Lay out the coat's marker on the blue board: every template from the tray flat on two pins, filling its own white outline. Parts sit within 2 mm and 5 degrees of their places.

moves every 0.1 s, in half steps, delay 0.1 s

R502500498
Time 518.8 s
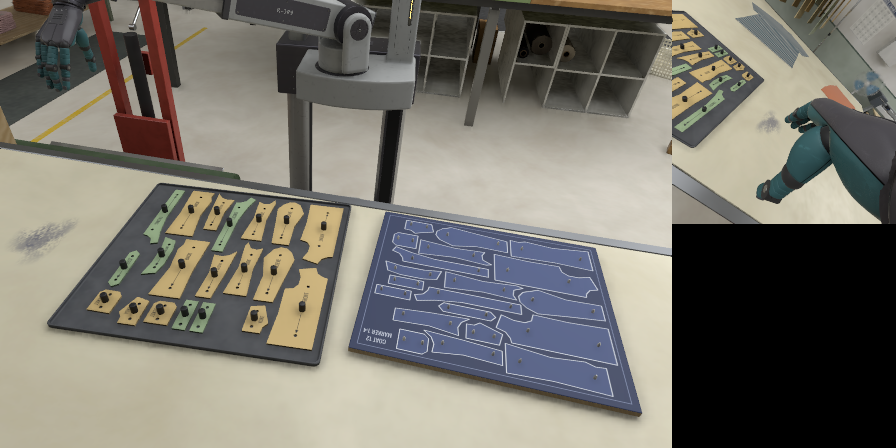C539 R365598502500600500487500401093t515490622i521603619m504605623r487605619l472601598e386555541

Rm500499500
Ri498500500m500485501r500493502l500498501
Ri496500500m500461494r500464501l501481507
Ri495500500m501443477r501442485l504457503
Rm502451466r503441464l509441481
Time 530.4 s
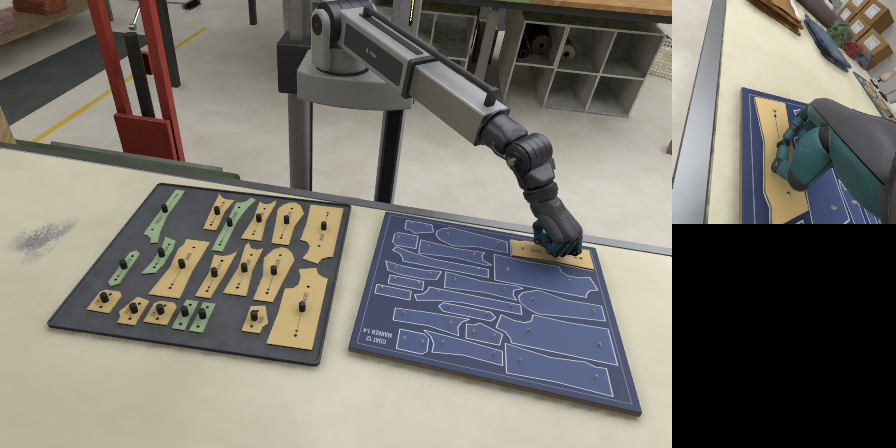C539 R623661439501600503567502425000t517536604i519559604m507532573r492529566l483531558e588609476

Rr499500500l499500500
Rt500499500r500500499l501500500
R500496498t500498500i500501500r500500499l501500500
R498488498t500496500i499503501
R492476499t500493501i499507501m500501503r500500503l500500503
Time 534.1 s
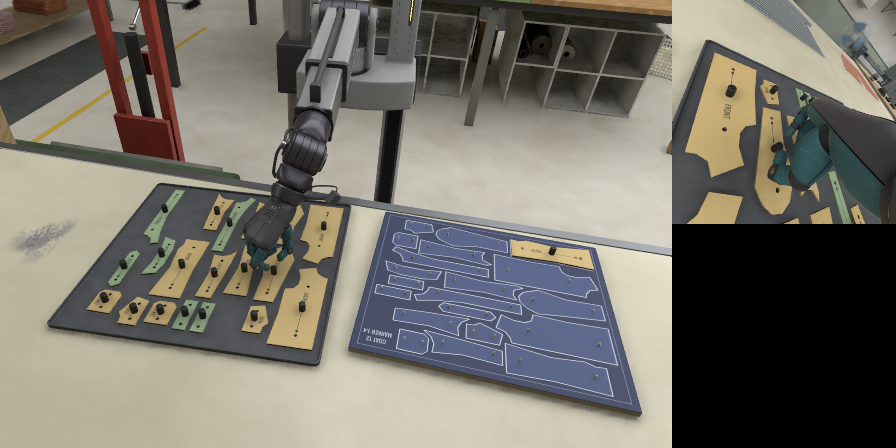C539 R476659421500600500436500423008t517528604i518567606m506536587r492532578l482532570e494607470

hold
hold
R500510500t500504500i500496499
R502518500t500505500i501495499
R502520500i501495499
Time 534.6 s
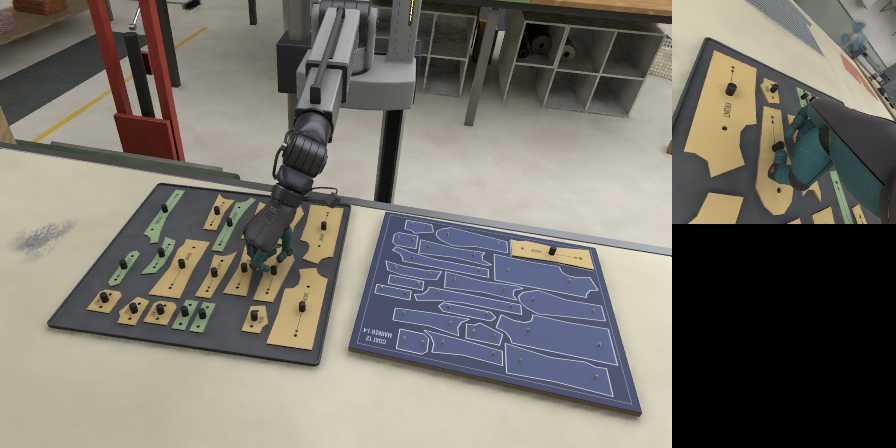C539 R477661421500600500436500423005t517530604i518565605m506536587r492532578l482532570e494608470

R500518500i501495499
Rt500502500i500495499
Rt500502500i500495499
Rt500500499i500499500
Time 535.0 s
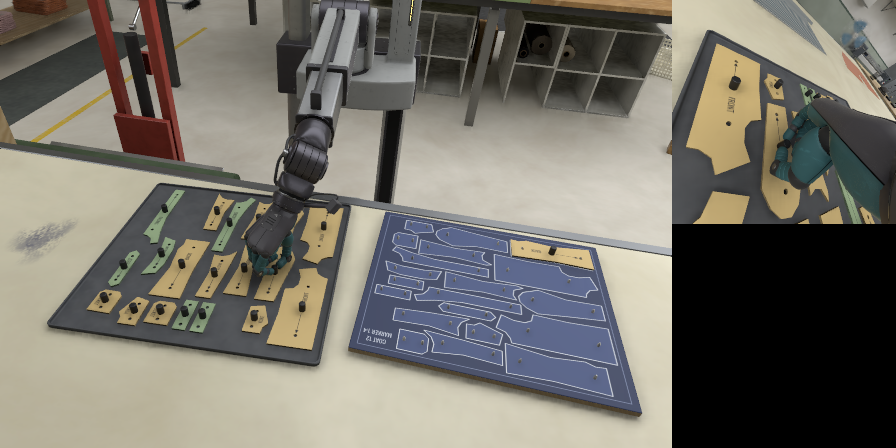C539 R477664421500600500436500423000t517534605i519559604m506536587r492532578l482532570e494611470

Rt500501498i500498498m500500498r500499498l500500499
Rt501503497i501497497m500498496r500499496l501499496
Ri501497498m500498496
Rt501503499i501496499m500498496r500499496l502499496
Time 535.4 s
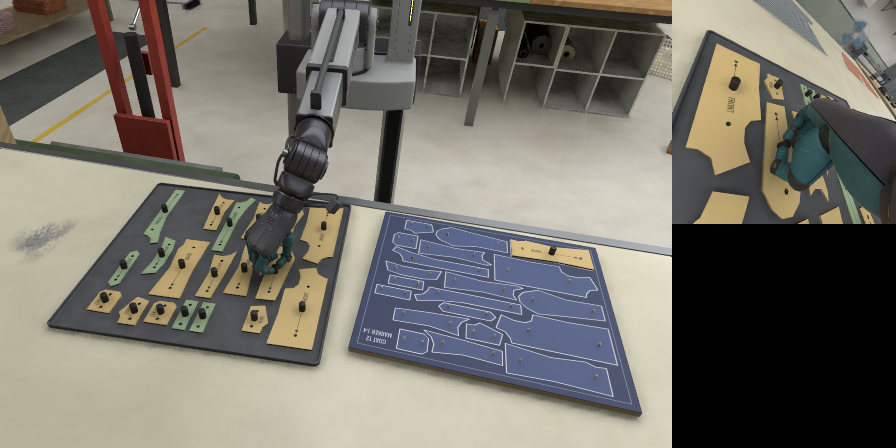C539 R477664421500600500436500423000t518535603i519558603m507535584r492531576l482532568e494611470

Rt500503499m500498496r500499496l502500496
R498492500i500495498m500499496r500499496l501500496
R500482500m500499496r500499496l501500496
R504468500500498500500i501495497m500499496r500499496l500500497
